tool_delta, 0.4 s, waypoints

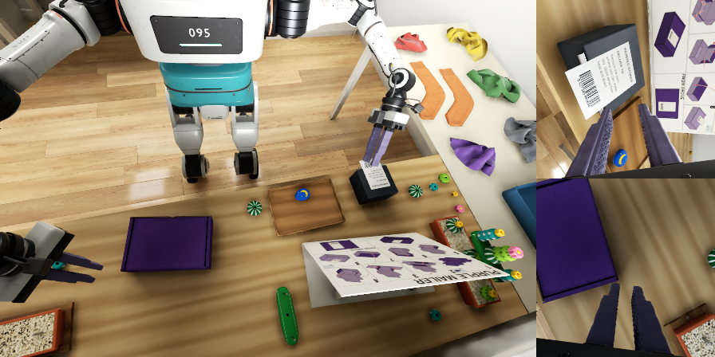R -341 643 28, 24 97 -9, -38 1 -92, 18. L 426 690 388, -16 68 -71, 11 -71 -70, 36. Base. Camera 819, 10 91 40, 99 -11 0

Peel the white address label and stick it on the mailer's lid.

R499501500500500500500 L499500500500500501500 B459498541
